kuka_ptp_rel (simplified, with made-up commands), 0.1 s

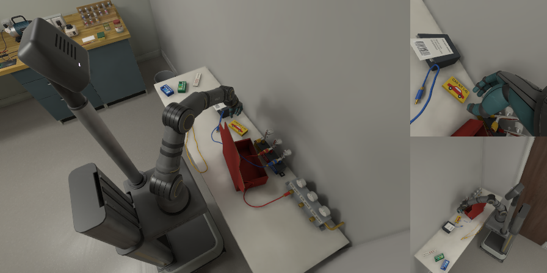R joints -40 30 -12 90 -7 36 22, 513 251 185, -15 -7 -99, 96 22 -16, 25, tips 12 21 104, 20 58 105, 5 58 105. Torso joints 576. Base. Camera 86 -365 1042, 22 54 -82, 89 -45 -6

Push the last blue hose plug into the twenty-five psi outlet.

PTP_REL {A1 -5.01, A2 0.83, A3 -2.58, A4 -0.23, A5 -1.96, A6 1.85, A7 8.48}
GRIP(25.2)
